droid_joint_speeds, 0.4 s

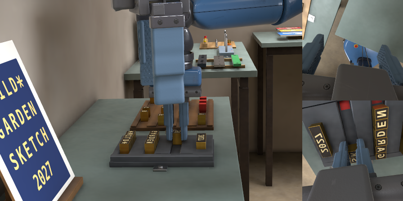R joints -15 6 83 0 -89 -60, 463 -114 858, 1 0 -100, 97 -26 1, 16. L joints 6 22 93 0 -114 -6, 550 265 1028, 0 0 -100, 0 -100 0, 94. Torso joints 815. Base. Camera 630 779 1125, -13 -97 -22, -99 14 -5

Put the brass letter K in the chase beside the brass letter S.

[0.01, 0.00, -0.02, 0.00, 0.01, -0.01, 0.70, 0.00, 0.00, 0.00, 0.00, 0.00, 0.00, 0.00, 0.000, 0.000, 0.000, 0.000]
